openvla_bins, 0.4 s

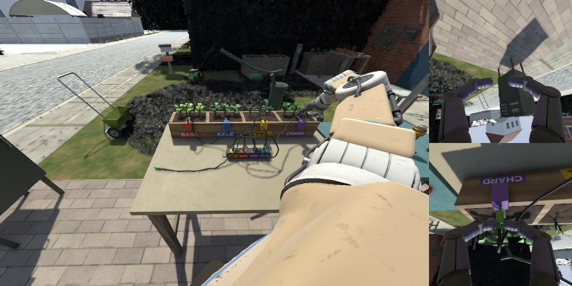R 508 -152 804, 8 23 97, -99 -9 10, 8, tips 0 -13 130, 0 11 131. L -600 471 17, -43 39 82, -74 37 -56, 25, tips 0 21 130, 0 -20 130. Base. Head -46 40. Camera 1363, 0 -76 -64

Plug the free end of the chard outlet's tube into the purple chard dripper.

128 132 131 128 128 128 0 128 128 128 128 128 128 128 128 128 128 128 128 49 128 128 128 128 128 128 128 128 128 128 128
